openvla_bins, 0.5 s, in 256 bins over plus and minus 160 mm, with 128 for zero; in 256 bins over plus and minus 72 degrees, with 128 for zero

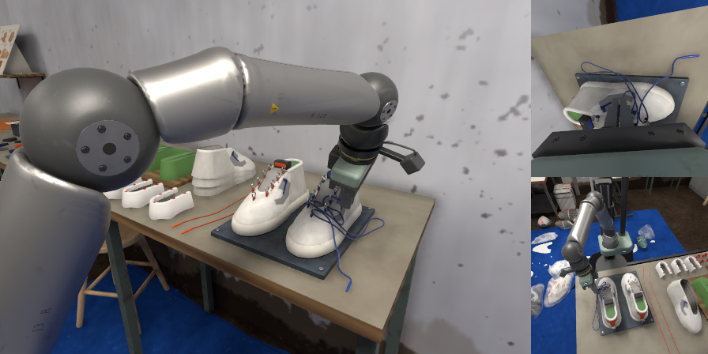R 160 45 621, 4 71 71, -54 61 -58, 3. Base. Camera 374, 0 -93 -36

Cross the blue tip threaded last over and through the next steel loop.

179 133 45 117 166 135 1 128 128 128
